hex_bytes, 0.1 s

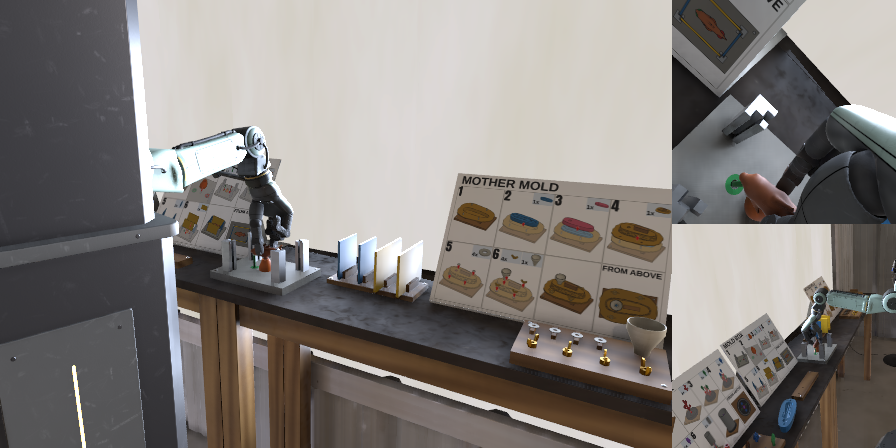R -168 330 1108, -4 94 -35, 49 32 81, 11, tips 21 35 149, 21 77 150, 8 53 79, -13 50 70. Base. Camera 402, 0 23 97, 100 -1 0

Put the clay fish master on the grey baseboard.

800800800800800800EDF7FF7E480D7FD816807800800800800800800800800800
